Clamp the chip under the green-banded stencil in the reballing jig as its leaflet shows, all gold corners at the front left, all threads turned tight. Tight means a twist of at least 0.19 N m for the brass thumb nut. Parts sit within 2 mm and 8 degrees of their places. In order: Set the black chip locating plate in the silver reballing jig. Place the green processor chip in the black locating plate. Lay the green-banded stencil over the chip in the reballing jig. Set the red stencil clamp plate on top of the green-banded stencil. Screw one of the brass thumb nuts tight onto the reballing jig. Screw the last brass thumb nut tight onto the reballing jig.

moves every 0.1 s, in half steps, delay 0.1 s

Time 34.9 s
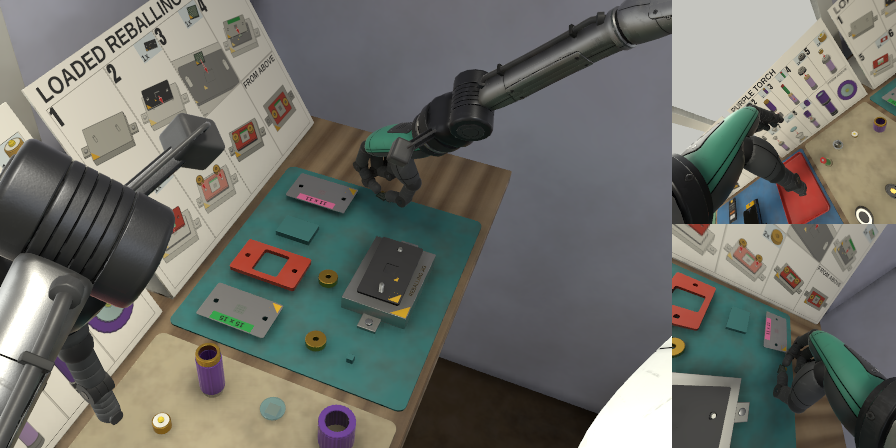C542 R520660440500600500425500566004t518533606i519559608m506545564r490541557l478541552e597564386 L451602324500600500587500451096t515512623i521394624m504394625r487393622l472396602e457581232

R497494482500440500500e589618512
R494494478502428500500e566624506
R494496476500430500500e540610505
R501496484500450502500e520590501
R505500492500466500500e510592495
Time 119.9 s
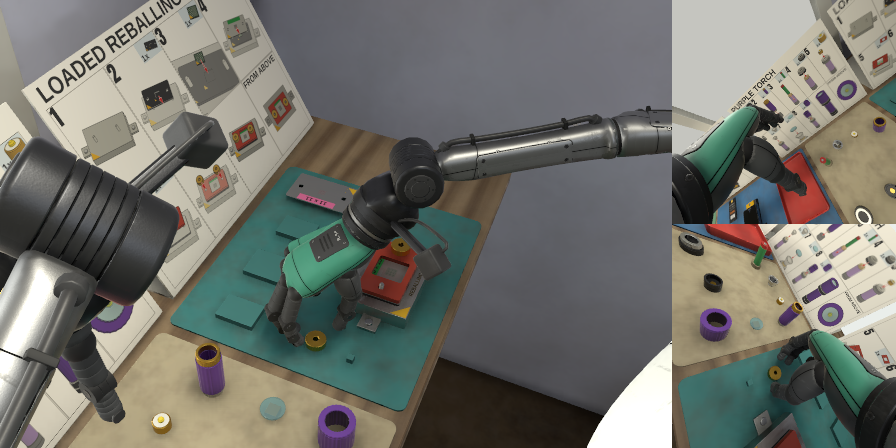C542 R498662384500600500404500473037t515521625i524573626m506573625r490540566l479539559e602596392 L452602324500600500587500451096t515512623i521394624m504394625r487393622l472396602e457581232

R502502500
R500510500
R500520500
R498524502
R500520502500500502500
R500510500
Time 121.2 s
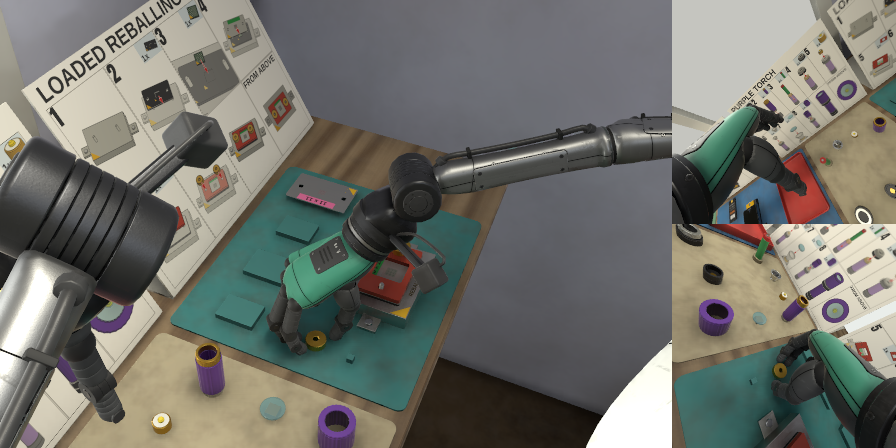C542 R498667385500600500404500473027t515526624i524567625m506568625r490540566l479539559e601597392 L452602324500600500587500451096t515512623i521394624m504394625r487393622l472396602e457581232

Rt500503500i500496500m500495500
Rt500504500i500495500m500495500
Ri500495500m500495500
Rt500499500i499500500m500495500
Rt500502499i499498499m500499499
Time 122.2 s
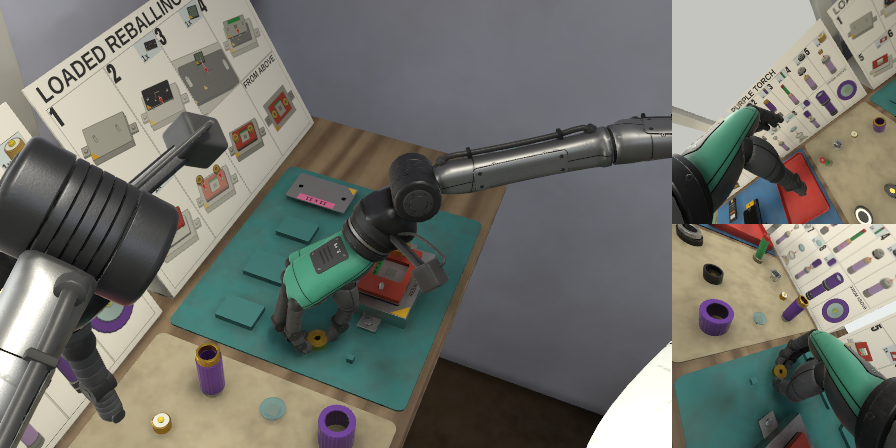C542 R498667385500600500404500472018t515530624i524562625m506562625r490540563l479539556e601597392 L452602324500600500587500451096t515512623i521394624m504394625r487393622l472396602e457581232

R500460500500464500500m500496498
R504450502500436500500i499494499r500500497l500500498
R509450509500412498500t501511498m499495498r500500497l500500498
R519458515500398498500t501512497i499493498l500500498e441494512
R526468524500396500500t501514497i499492498m499494498r499501498l500501498e433494512
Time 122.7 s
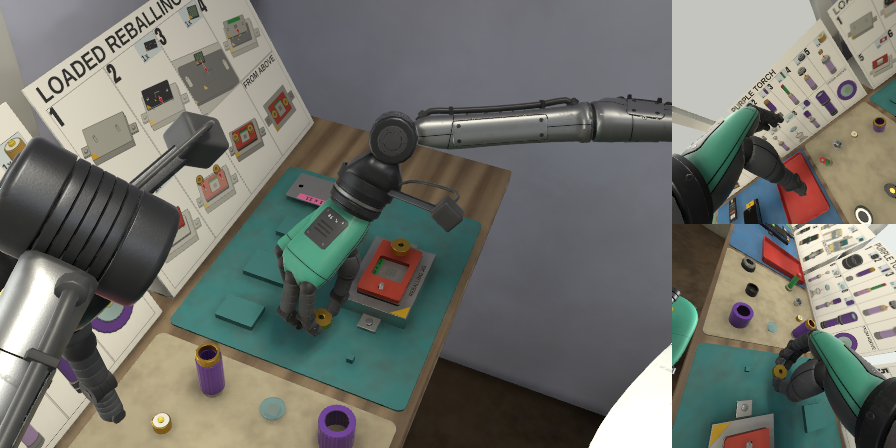C542 R500656386500600500436500423018t515530624i524562626m506562625r491540558l479540553e594596393 L452602324500600500587500451096t515512623i521394624m504394625r487393622l472396602e457581232

R536482529500396500500t501514496e435496508
R540494531500396498500e431502505
R542498533500396498500i499492497r500501499l500501499e436500502
R542500533500396498500e440500500
R544500535500398498500e452498499
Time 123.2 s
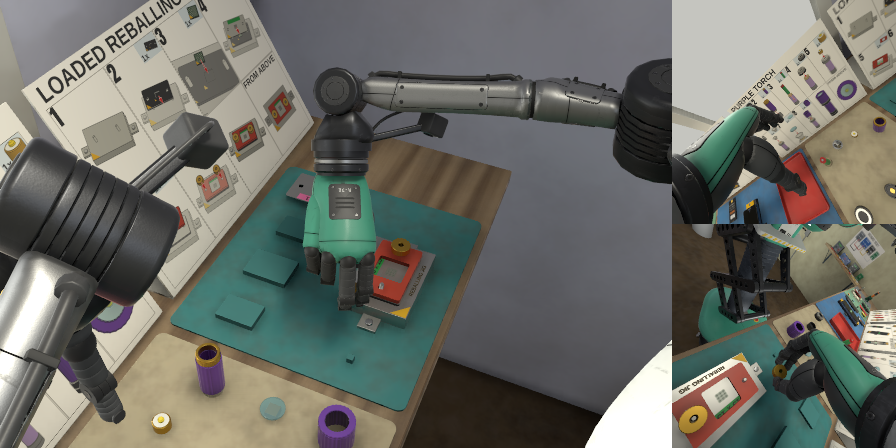C542 R510654394498600499522500402017t514530624i524562625m505562625r490541557l478541551e579596394 L452602324500600500587500451096t515512623i521394624m504394625r487393622l472396602e457581232

R544504533502408496500r500502499e468498498
R536510529502440496500
R527514520502474498500
R517514511502494498500
hold
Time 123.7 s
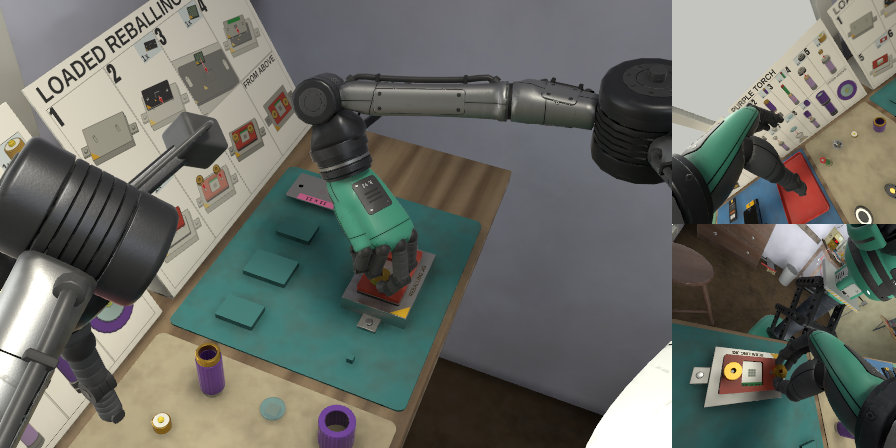C542 R518656400499600500562500422017t514530624i524562625m505562625r490543556l478542551e576596394 L452602324500600500587500451096t515512623i521394624m504394625r487393622l472396602e457581232

hold
hold
hold
R500500500
R500502500
R500504500
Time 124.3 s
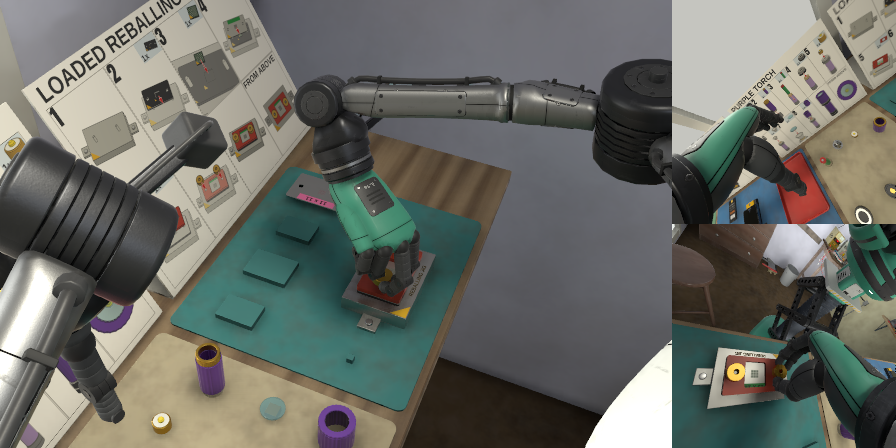C542 R518656400500600500562500422017t514530624i524562625m505562625r490543556l478542551e576596394 L452602324500600500587500451096t515512623i521394624m504394625r487393622l472396602e457581232

R500504500
R500504500
R502504500
R502506500
hold
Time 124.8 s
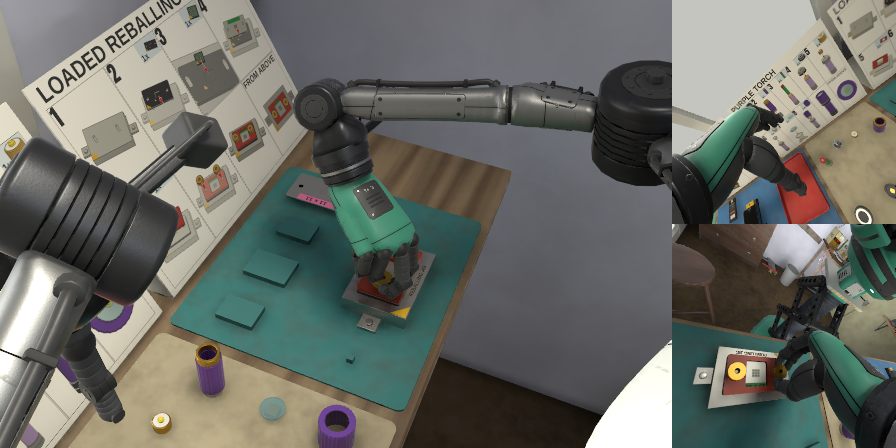C542 R518658400500600500562500422017t514530624i524562625m505562625r490543556l478542551e576597394 L452602324500600500587500451096t515512623i521394624m504394625r487393622l472396602e457581232

R500502500t501511497i498494498m501495498
Rt502512496i498493498
Rt502513496m500494497
R500500500i499492498
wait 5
R500500500500544500500t501509498i499494498m500497499
R500500500500588500500
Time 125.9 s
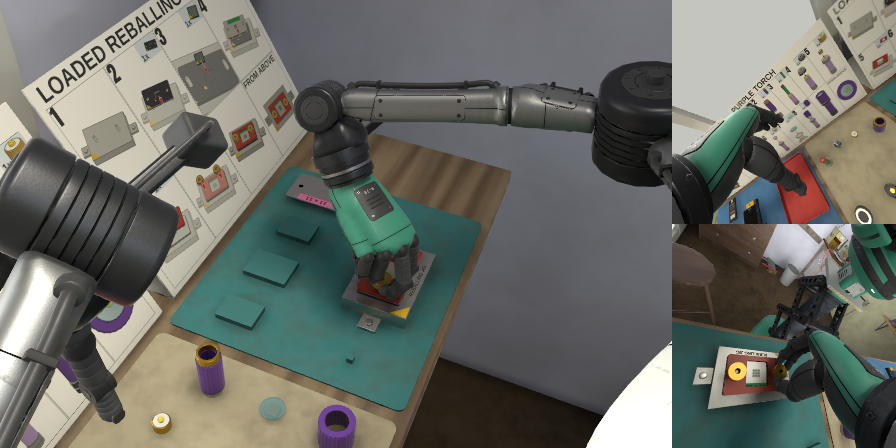C542 R518658400500600500554500416017t515530624i524562626m506562625r490543556l478542551e577597394 L451602324500600500587500451096t515512623i521394624m504394625r487393622l472396602e457581232

R500500502500612500500m500496499
R500500502500612502500t502512497m500495498
R500500502500614502500t502513497i498493498m500494498
R500500502498614502500t502513496i498492498
R500500502498614502500
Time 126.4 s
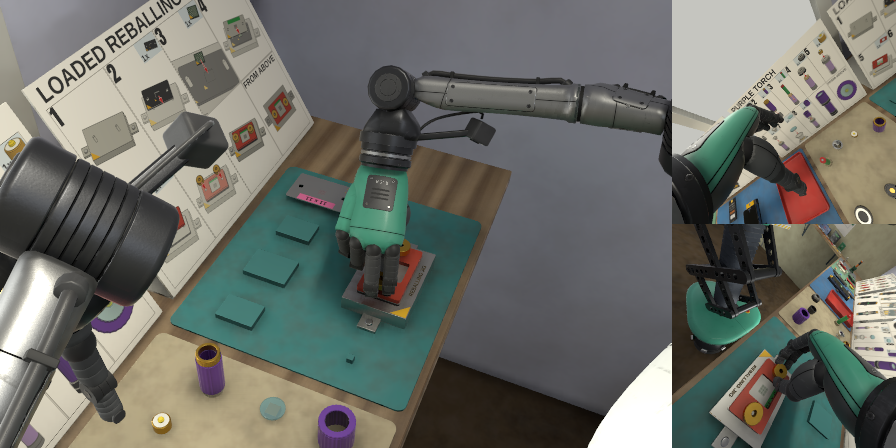C542 R518658401501600500460501409017t514530624i524563626m506562625r490543556l478542551e598597393 L452602324500600500587500451096t515512623i521394624m504394625r487393622l472396602e457581232

R500500500500612502500
R500500500502612502500
R502500500500610502500
R500500502500602502500e562492466 Le502500500
R500500502500590502500
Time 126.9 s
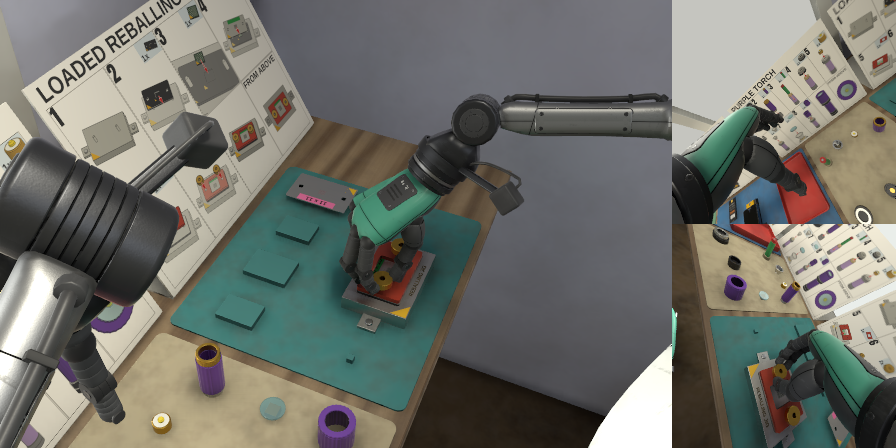C542 R518658401501600500402501481017t514530624i524562626m506562625r490543556l478542551e619594385 L452602324500600500587500451096t515512623i521394624m504394625r487393622l472396602e457581232

R500500500500584502500
R502502500500582500500
R500500500500584500500
R500500500500588498500
R500500500500596500500
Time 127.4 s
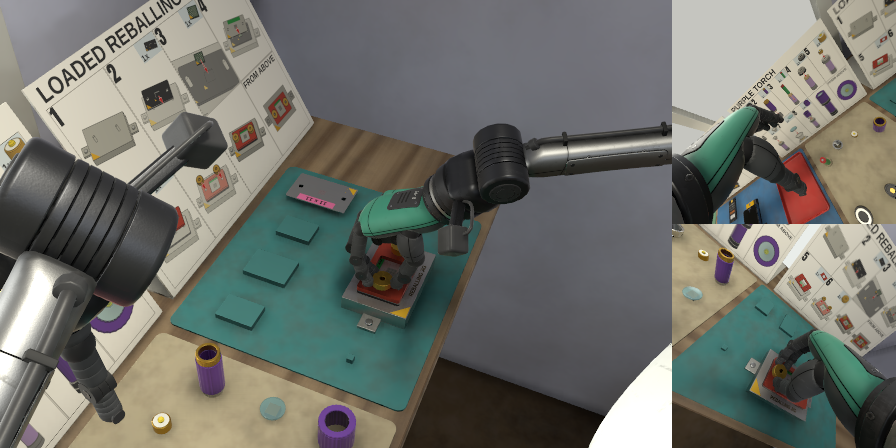C542 R518658401501600500415501553017t514530624i524562626m506562625r490543556l478542551e622593383 L452602324500600500587500451096t515512623i521394624m504394625r487393622l472396602e457581232

R500500500500604500500
R500500500500610500500
R500500500500612498500
R500500500500612496500
R500500500500614496500e386514532
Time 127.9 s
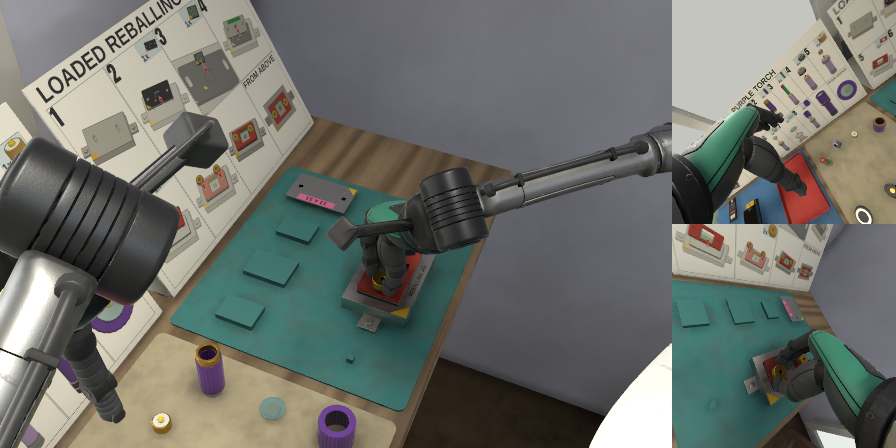C542 R518658401499600500493500600017t514530624i524562626m506562625r490543556l478542551e603597391 L452602324500600500587500451096t515512623i521394624m504394625r487393622l472396602e457581232

R500500500500614498500
R500500500500614498500
R500502498498614498500e409494508
R500500498498594496500e426476503
R500498500498552496500t504514497
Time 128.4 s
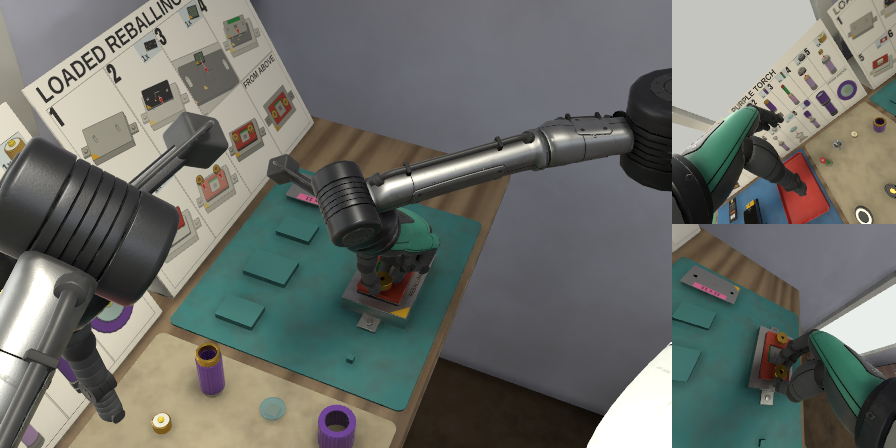C542 R518658400499600501578500563017t513530624i524561626m506562625r490543556l478542551e580597394 L452602324500600500587500451096t515512623i521394624m504394625r487393622l472396602e457581232

hold
hold
Rt504512497i499494498m500495498
Rt501507498i500497499m500498499
Rt500501500i500499500m500499500
R500500500500492500500t499499500i500501500m500501500
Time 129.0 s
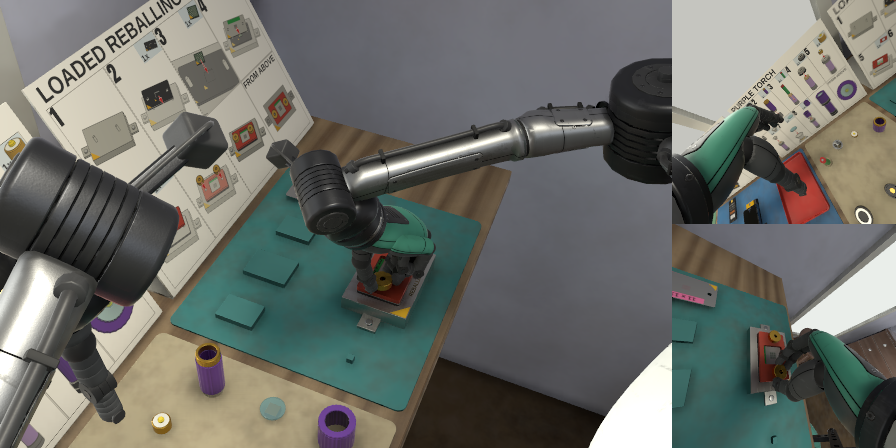C542 R518658400500600500582499557018t514529624i524562626m506562625r490543556l478542551e578596394 L452602324500600500587500451096t515512623i521394624m504394625r487393622l472396602e457581232

R498500500500482500500t500498500i499501500m500502500
R498500500498458500500t500498500i499502500m500503500
R500500500498426500500t500497500i500503500m500503500
R500500500500402502500t500495500i500508500m500507500r500499502l500499501
R502500498500392502500t501497500i500506500r500498506l500498505
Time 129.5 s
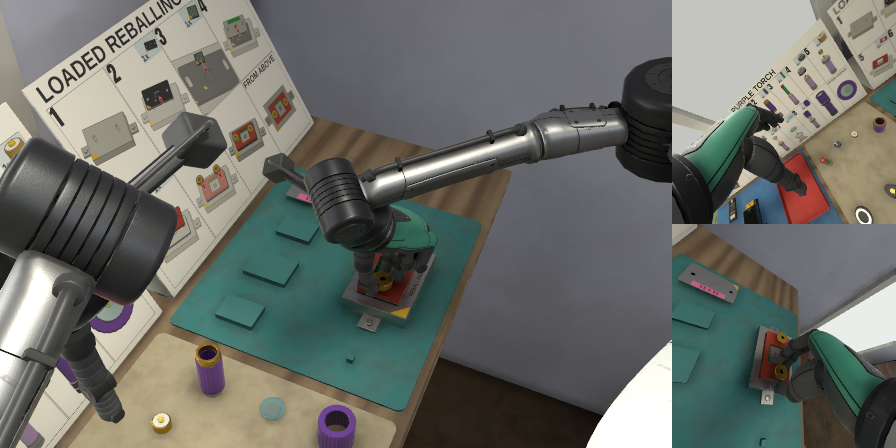C542 R517658401501600499554500584025t514526625i524565626m506566625r490543556l478542551e587595394 L451602324500600500587500451096t515512623i521394624m504394625r487393622l472396602e457581232

R502500498500390502500m500504500r500499504l500499504
R502500498502390502500r500497504l501498504
R502498500502390502500r500498504l501499504
R502498500500390502500l501499504
R502498500500394502500e589502454
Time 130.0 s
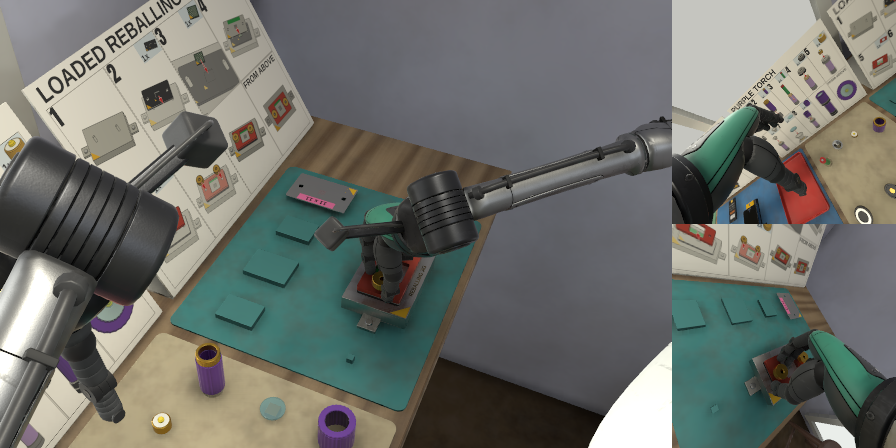C542 R518658401501600500462500592033t515523625i523571626m506571625r490539563l479539557e613595388 L452602324500600500587500451096t515512623i521394624m504394625r487393622l472396602e457581232

R502500500500398502500r500500502
R502500502500404502500l500500501
R500496504500408502500r500501501
R502498504498412504500r500501501
R500498502498414504500
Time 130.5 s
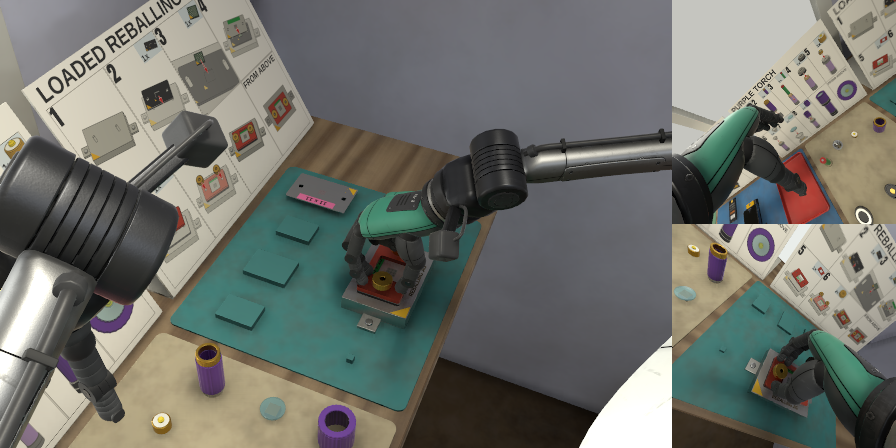C542 R518659401502600501405501530033t515523625i523571626m506571625r490540566l479539560e623595383 L452602324500600500587500451096t515512623i521394624m504394625r487393622l472396602e457581232

R500498502498414502500
R498498502500410500500
R500500502500404500500
R498500500498396500500
R498500500498390500500e413496540
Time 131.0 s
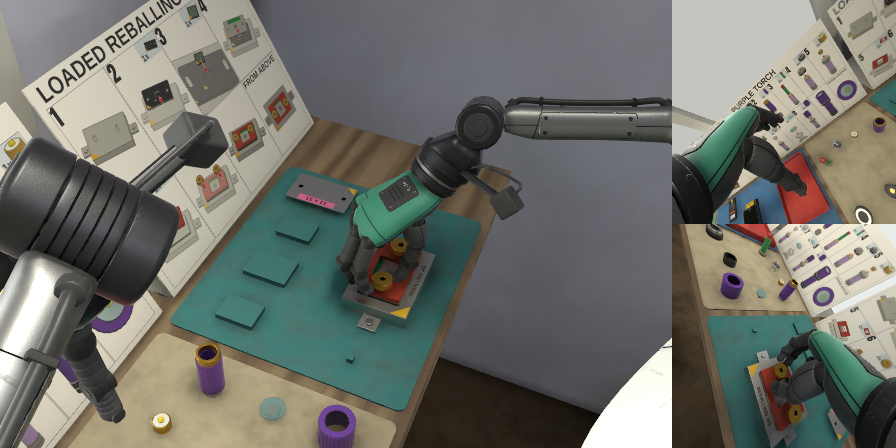C542 R518659401501600501412501452033t515523625i523571626m506571625r490540566l479539560e612595388 L452602324500600500587500451096t515512623i521394624m504394625r487393622l472396602e457581232

R498498500498390500500
R500496502500390500500e398488529
R500502498500390498500
R498498500500390498500
R500500500500390498500e407496508
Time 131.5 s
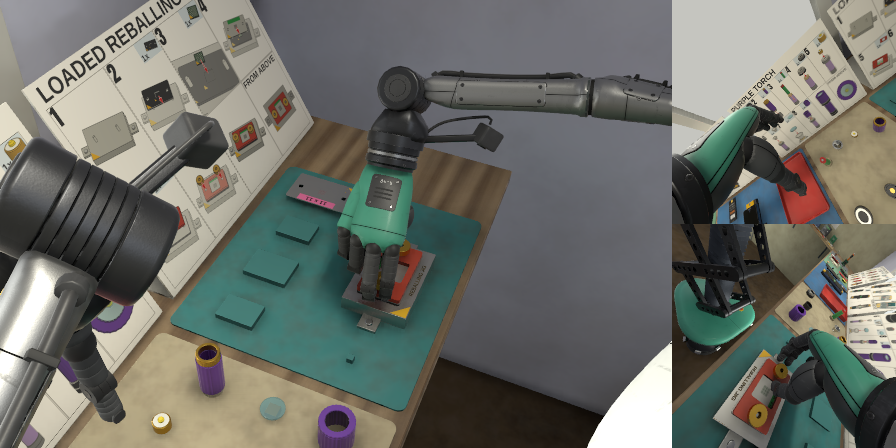C542 R518658401499600500490500400033t515523625i523571626m506571625r490540566l479539560e588594394 L452602324500600500587500451096t515512623i521394624m504394625r487393622l472396602e457581232

R500500500500390498500
R500498500502400498500
R500498498502436498500
hold
hold
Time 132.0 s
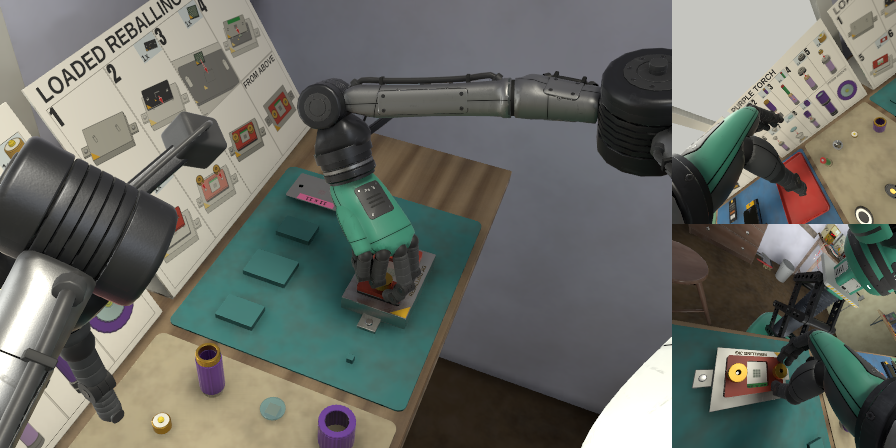C542 R517658400499600499562500421033t515523625i523571626m506571625r490540566l479539560e575593394 L451602324500600500587500451096t515512623i521394624m504394625r487393622l472396602e457581232

R500500502
R500500502500500498500
R500500500
hold
Rt500504500i500495500m500496500
